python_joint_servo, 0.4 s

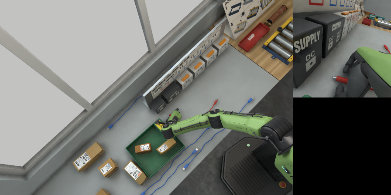R joints 17 40 58 -106 151, 332 -614 -2, 2 -38 -93, -97 -22 6, 20, tips 18 21 106, 17 68 108, 7 43 73, -10 40 65. Torso joints 725. Base. Camera 519 -198 1621, -7 -36 -93, -81 56 -15
arm.servo_j([0.293, 0.706, 1.009, -1.849, 2.629])
arm.gripper.move(0.020)
arm.move_thumb(0.018, 0.021, 0.106)
arm.move_index(0.017, 0.068, 0.108)
arm.move_middle(0.007, 0.043, 0.073)
arm.move_ring(-0.010, 0.040, 0.065)
torso.move(0.725)
base.move(0.000, 0.000, 0.000)

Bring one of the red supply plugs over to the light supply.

arm.servo_j([0.240, 0.731, 1.134, -1.915, 2.654])
arm.gripper.move(0.021)
arm.move_thumb(0.015, 0.021, 0.106)
arm.move_index(0.017, 0.069, 0.108)
arm.move_middle(0.007, 0.044, 0.073)
